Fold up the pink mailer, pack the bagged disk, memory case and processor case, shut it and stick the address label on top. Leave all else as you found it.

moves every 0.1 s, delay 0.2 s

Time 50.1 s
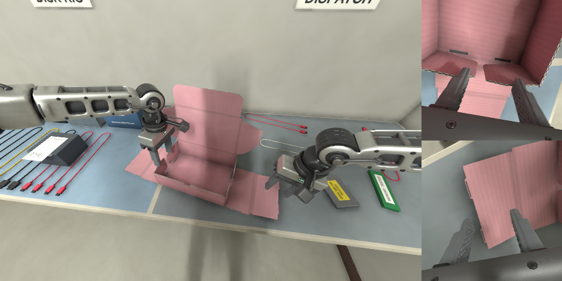C545 R549607304479597507407477530050e621529269 L458602330496600492468491406058e404531293 E500545

hold
R499519502
R497534502e492508514
R491528504e489506518
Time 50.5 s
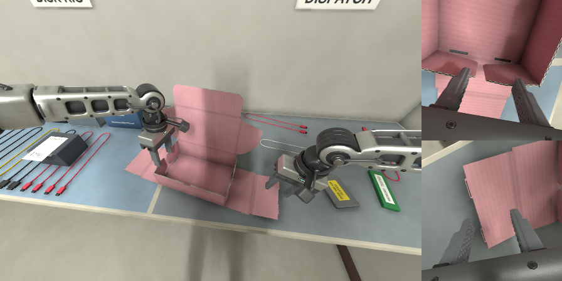C545 R549610304479597508407477530050e620530270 L458602330496600492468491406058e404531293 E500545

R486509507e490503516
R484488507
R482472508
R477470509501500502500
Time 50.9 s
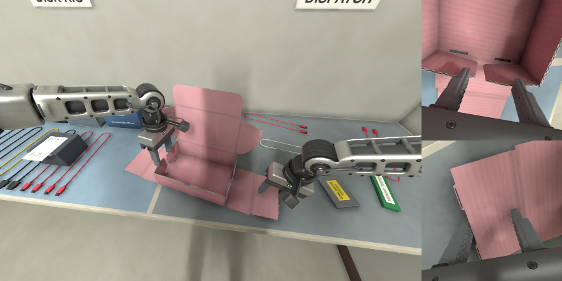C545 R546616305480598507407479531052e617531275 L458602330496600492468491406057e404531293 E500545

R478480509501500503469
R489490505
R499497501500500501479
R501499501498500497500
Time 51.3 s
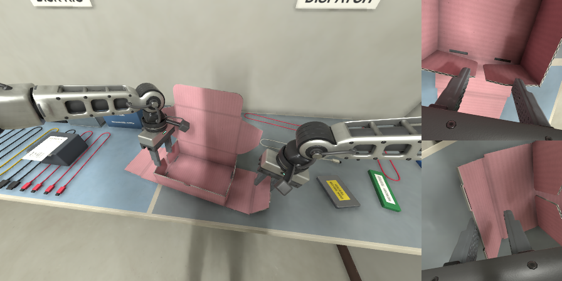C545 R539605308478597508408476530022e614527279 L458602330496600492468491406058e404531293 E500545

R498500502497500494487
R496500503498500495500
R500500502499500496500
R499494502498500495500
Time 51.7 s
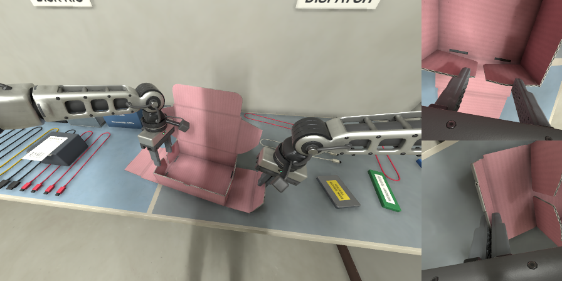C545 R538605308482598506407481531003e612527281 L458602330497600492468491406058e404531293 E500545

R496486503497500492500
R490476505496500488500
R483469507496500487500e465473527
R474467511496500487500e457472529
